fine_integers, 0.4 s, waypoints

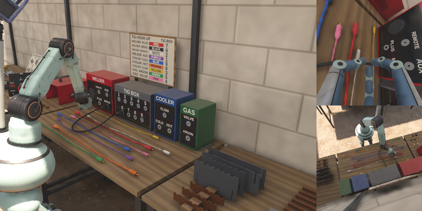R 505 309 100, 54 63 -56, 84 -37 40, 13, tips 0 -17 144, 12 7 142, -11 6 142. Base. Camera -529 -1393 782, 68 66 -33, 70 -71 1
50544,30858,9983,-20500,-16603,-13707,1291,0,-1693,14351,1193,683,14196,-1104,627,14219,0,0,0

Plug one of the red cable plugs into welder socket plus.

46816,30828,9805,-16505,-20401,-10811,2910,0,-2272,14648,1995,1109,14627,-1915,1134,14617,-42,-27,1
